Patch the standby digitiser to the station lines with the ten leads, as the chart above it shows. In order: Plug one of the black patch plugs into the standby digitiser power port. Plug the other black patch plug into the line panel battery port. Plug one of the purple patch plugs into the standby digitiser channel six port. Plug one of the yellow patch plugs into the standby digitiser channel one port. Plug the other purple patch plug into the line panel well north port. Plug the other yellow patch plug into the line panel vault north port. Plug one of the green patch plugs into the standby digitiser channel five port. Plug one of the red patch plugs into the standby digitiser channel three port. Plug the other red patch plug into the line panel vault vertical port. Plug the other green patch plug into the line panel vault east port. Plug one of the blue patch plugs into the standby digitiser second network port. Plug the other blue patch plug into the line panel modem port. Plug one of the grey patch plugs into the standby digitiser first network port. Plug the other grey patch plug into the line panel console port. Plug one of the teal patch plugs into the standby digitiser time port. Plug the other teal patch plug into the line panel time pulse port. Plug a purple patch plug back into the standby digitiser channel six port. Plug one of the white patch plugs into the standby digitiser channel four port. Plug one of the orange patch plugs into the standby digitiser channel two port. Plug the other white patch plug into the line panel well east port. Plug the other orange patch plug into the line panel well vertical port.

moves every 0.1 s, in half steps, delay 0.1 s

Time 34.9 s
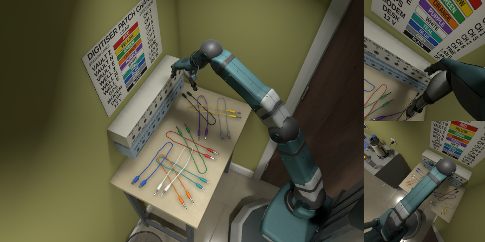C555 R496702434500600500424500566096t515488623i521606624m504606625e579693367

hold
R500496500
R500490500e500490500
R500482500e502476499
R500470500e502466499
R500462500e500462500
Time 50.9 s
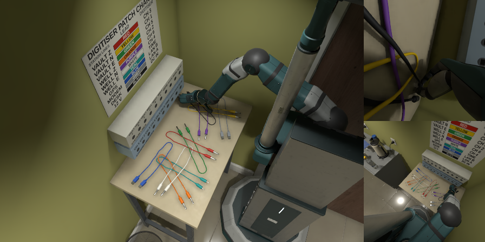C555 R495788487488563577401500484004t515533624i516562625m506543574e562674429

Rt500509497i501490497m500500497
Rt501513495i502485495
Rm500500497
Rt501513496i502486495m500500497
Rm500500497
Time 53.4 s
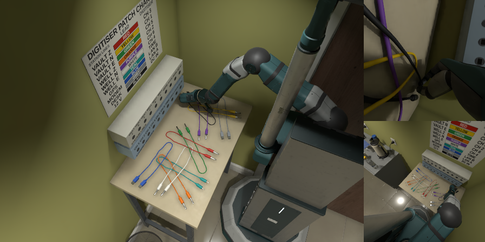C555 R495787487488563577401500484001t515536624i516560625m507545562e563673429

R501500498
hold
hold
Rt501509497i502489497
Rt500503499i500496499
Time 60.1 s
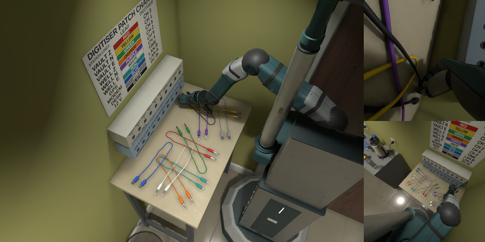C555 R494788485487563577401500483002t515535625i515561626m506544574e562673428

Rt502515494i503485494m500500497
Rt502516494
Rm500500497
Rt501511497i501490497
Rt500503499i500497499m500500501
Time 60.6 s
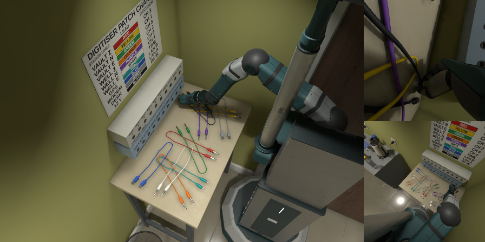C555 R494788485487563577401500483001t515536624i516560625m506544570e562673428

Rt500499500i500501500
Rt500497500i500502500
hold
hold
R502500499
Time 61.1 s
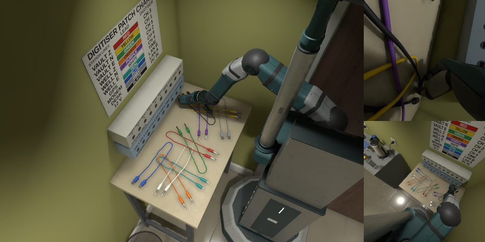C555 R494788485487563577401500483005t515533624i516562625m506544572e562673428

R502500492
R503500490t500499500
R502498494
hold
R501500498m500500501
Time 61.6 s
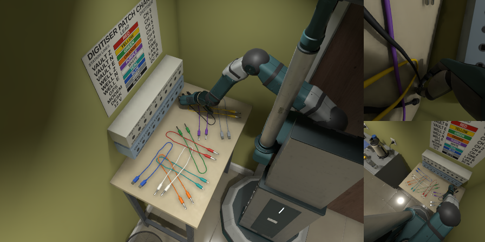C555 R495788484486563577402500483005t515532624i516562625m506544572e562673428

Rt500499500i499501500m500500502
hold
Rt500499500
hold
Rt500502500i500498500
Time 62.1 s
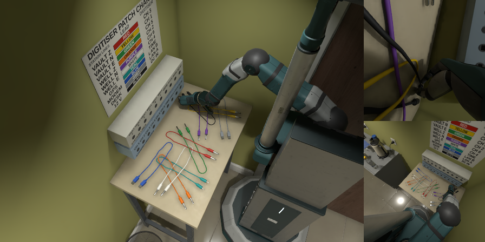C555 R495788484486563577402500483007t515531624i515563625m506544574e562673428

Rt500504500i500495500m500499501
hold
Rt500504500i500495500
Rt500502500i500496500
Rt501504499i501494498m500500499
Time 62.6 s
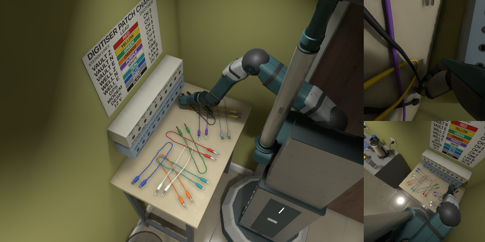C555 R495788484486563577402500483001t515535624i516559626m506543574e562673428

Rt501510497i502489496m500500497
Rt502515494i503485493
Rm500500497
Rt502513496i502488496m500500497
Rt501511497i501490497m500500497
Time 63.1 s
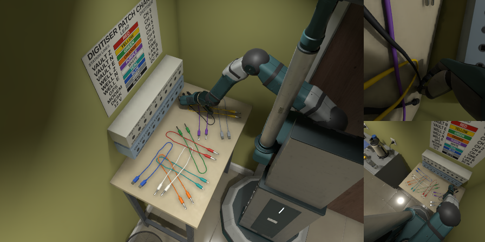C555 R495788484486563577402500483000t515537623i517554624m506543571e562673428

Rm500500497
Ri502489496m500500497
Rt501509497i501491497m500500497
Rt501506498i501495498
Rt501503499i500497499m500500499
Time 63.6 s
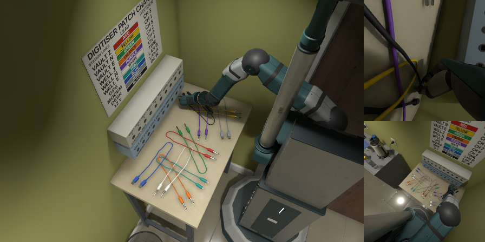C555 R495788484486563577402500483000t515537624i516554625m506544566e562673428

Rt501498500i500504500m500499503
Rt500493500i499509500m500500507
Rt500493500i499510500m500500507
hold
Rm500500502
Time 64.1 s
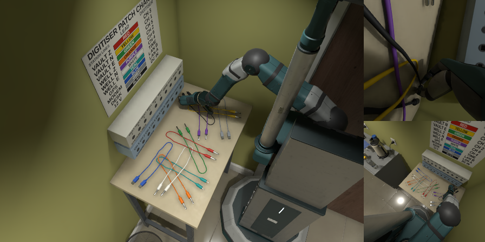C555 R495788484486563577402500483007t515531624i516563625m506543573e562673428

Ri499501500m500500501
hold
R500490500
R500478500
R500468500
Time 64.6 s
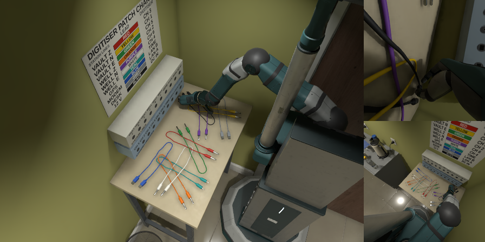C555 R495786484486563577402500483010t515529624i515565625m506543574e562672428

R501462498
R510460470500496500500
R520460437500492500500
R518472447
R509490480
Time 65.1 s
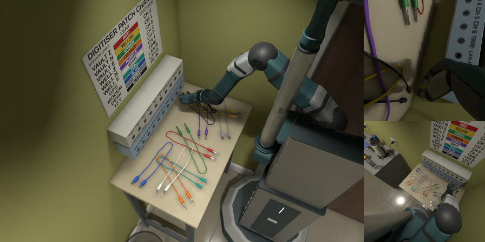C555 R497776475483563576402500479010t515529624i515565625m506543574e565662423

hold
hold
R498502508
R496504515
R495508519501502498500
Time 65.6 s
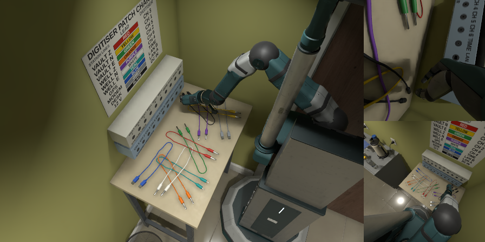C555 R497776475484563576402500479010t515529624i515565625m506543574e566661422

R497508518
R499502510
hold
R500500500
hold
R499504502
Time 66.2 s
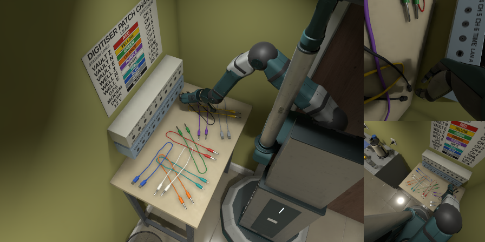C555 R497777478485563576402501480010t515529624i515565625m506543574e565663424

R496522514499502502500
R493540525501504502500
R489540534
R487530534500504500500
R491522529
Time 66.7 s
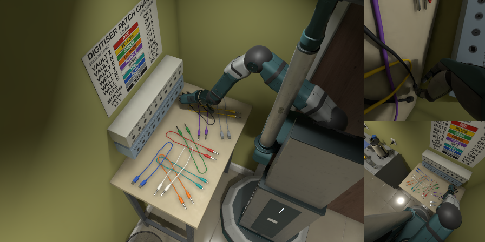C555 R495784483486562577402500482010t515529624i515565625m506543574e563670427

R495518519500502500500
R497510510
hold
hold
Rt500504501i500496501
